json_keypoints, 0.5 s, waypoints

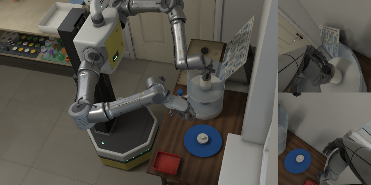R 608 -380 1099, 0 0 -100, 100 1 0, 67, tips 12 9 134, 26 92 136, 7 93 136, -11 43 71. L 659 -41 1035, 0 1 -100, -15 -99 -1, 38, tips 14 -23 134, 26 -77 136, 7 -78 135, -11 -45 62. Base. Camera 866 -1249 2382, -30 57 -76, 94 32 -13
{"right": {"points": [607.9, -379.8, 1219.2, 564.3, -380.2, 1099.1, 651.7, -379.6, 1099.2], "thumb": [11.8, 9.1, 134.0], "index": [25.8, 92.3, 135.6], "middle": [7.3, 93.2, 135.6], "ring": [-10.9, 43.5, 70.9]}, "left": {"points": [659.6, -42.3, 1154.9, 654.9, -70.2, 1034.7, 663.8, -12.5, 1035.2], "thumb": [14.0, -22.5, 133.8], "index": [26.3, -76.7, 135.5], "middle": [7.1, -77.6, 135.4], "ring": [-11.1, -45.4, 62.4]}, "base": [0.0, 0.0, 0.000]}

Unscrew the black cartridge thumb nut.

{"right": {"points": [607.0, -379.5, 1219.6, 563.1, -379.9, 1099.5, 651.3, -379.3, 1099.6], "thumb": [11.6, 9.2, 134.0], "index": [25.8, 92.5, 135.6], "middle": [7.2, 93.3, 135.6], "ring": [-11.0, 43.6, 70.7]}, "left": {"points": [657.8, -41.8, 1155.6, 627.6, -50.4, 1035.5, 688.7, -32.4, 1035.7], "thumb": [13.7, -20.5, 133.7], "index": [25.8, -80.7, 135.5], "middle": [7.1, -80.8, 135.4], "ring": [-11.1, -43.7, 70.2]}, "base": [0.0, 0.0, -0.001]}
